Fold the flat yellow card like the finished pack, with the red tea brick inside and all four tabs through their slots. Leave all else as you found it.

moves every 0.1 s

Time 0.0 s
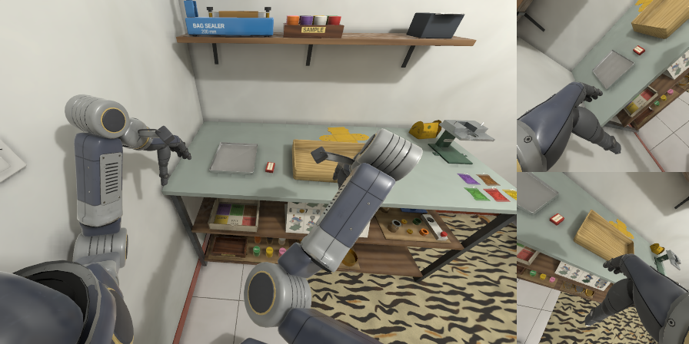C542 R556593341500600500525500597096t515488623i521606624m504606625r487607622l472604602e509590276 L440584355500600500475500403096t515512623i521394624m504394625r487393622l472396602e412599301

R501500499 L501499499
B501498501
B504493504
B508487508
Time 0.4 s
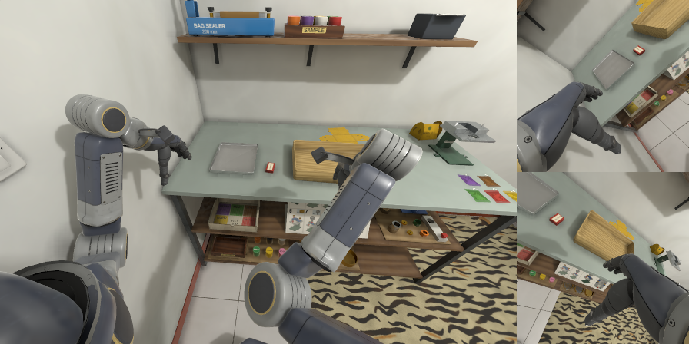C542 R557592341500600500525500597096t515488623i521606624m504606625r487607622l472604602e509590277 L441584355500600500475500403096t515512623i521394624m504394625r487393622l472396602e412599301

R502500499 B513480512
B517473515
B520467518
B523462522
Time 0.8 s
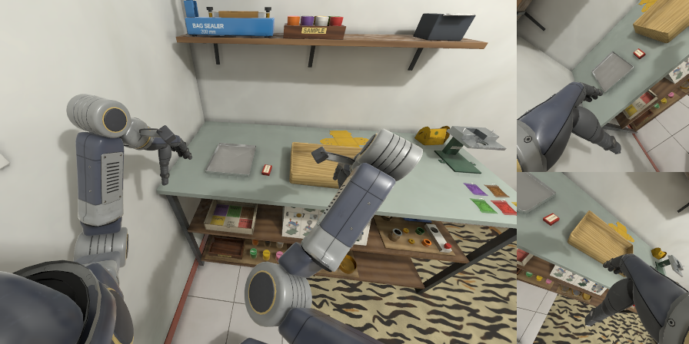C542 R557593341500600500525500597096t515488623i521606624m504606625r487607622l472604602e507590276 L441584355500600500475500403096t515512623i521394624m504394625r487393622l472396602e411599301

B527458525
B530453527
B532447528
B535444531
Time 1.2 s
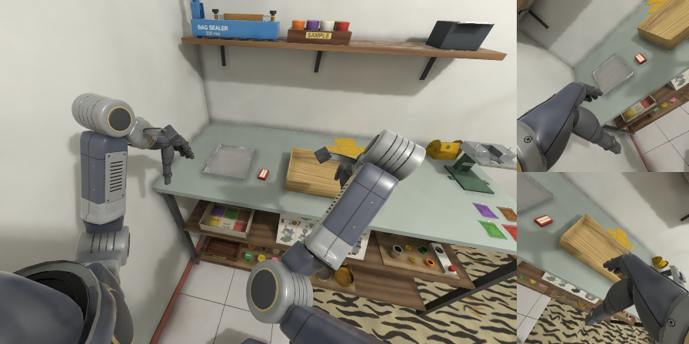C541 R560592342501600500525500597096t515488623i521606624m504606625r487607622l472604602e511590279 L444583357501600500475500403096t515512623i521394624m504394625r487393622l472396602e415599304

B537443533
B538442534
B538442535
B538442536
